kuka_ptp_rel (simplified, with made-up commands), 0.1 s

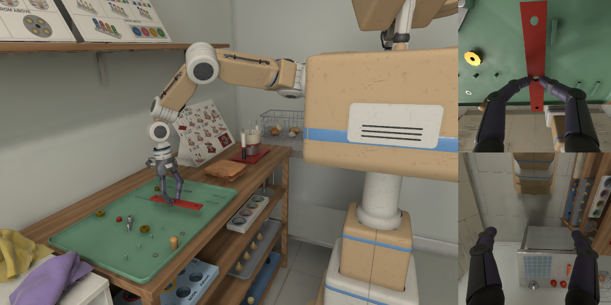R joints 141 -10 -101 90 -68 49 106, 283 14 329, 0 0 -100, 0 100 0, 126, tips 0 -74 146, 0 74 147. L joints 66 139 -132 80 -40 31 -145, -218 615 65, 0 -14 -99, 100 1 -1, 14, tips 0 16 144, 0 -14 144. Torso joints 544. Base. Camera -885 27 518, 83 46 -33, 47 -88 -5

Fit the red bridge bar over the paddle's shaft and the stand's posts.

L: PTP_REL {A1 -2.34, A2 0.15, A3 4.62, A4 2.79, A5 -1.80, A6 -0.19, A7 4.92}
L: GRIP(0.0)
